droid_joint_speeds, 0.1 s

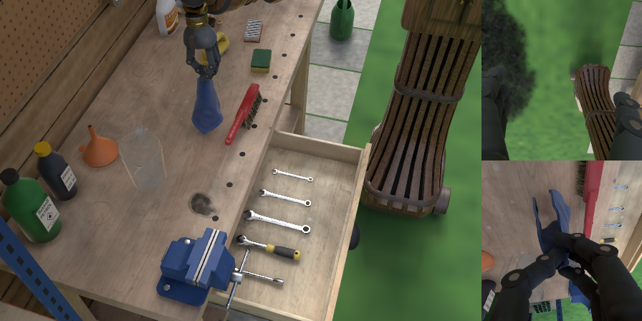R joints 39 63 69 63 -108 -109, 527 -661 387, 20 12 -97, -6 99 11, 2, tips 0 -6 145, 23 1 145, 0 14 148, -23 1 145. L joints -10 141 120 -47 58 -68, 435 370 454, 0 0 -100, 0 -100 0, 126, tips 0 76 145, 23 -74 147, 0 -74 147, -23 -74 147. Torso joints 791. Camera 1517 -176 1350, -58 -23 -78, -32 95 -5

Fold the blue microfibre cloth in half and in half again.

[-0.10, 0.05, 0.07, 0.04, 0.06, -0.40, 1.00, 0.000, 0.000, 0.000, 0.000, 0.000, 0.000, 0.000, 0.000, 0.000, 0.000, 0.000, 0.000, 0.02, -0.01, 0.01, -0.01, 0.01, 0.01, 0.00, 0.000, 0.000, 0.000, 0.000, 0.000, 0.000, 0.000, 0.000, 0.000, 0.000, 0.000, 0.000, 0.000]
